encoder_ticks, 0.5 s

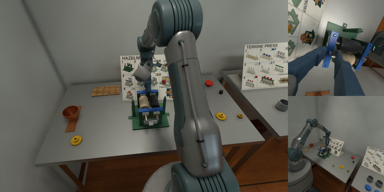R joints -7 37 88 1 68 -84, 577 72 169, -24 -2 -97, -97 -1 24, 29. Torso joints 192. Base. Camera -80 147 713, 74 -6 -67, -9 -100 -2
1966,2473,3048,2056,2824,1094,29,192,0,0,2048

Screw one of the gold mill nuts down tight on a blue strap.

2072,2356,3228,2033,2718,969,29,192,0,0,2048
